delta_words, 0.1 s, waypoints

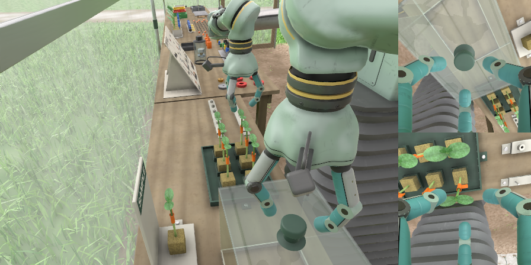R 96 345 693, 0 100 0, 55 0 83, 54, tips 0 -35 147, 30 17 147, -30 18 146. L 109 267 235, 0 100 0, -100 0 -9, 54, tips 0 35 147, 30 -18 147, -31 -17 147. Base. Camera 539, -4 54 84, 100 7 0

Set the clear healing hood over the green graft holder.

R left 1 up 33 away 76 cw 13 open 1t500500501i500500500m500500500 L away 1 tipaway 0 open 1t500500500i500500500m499499499 B500500500
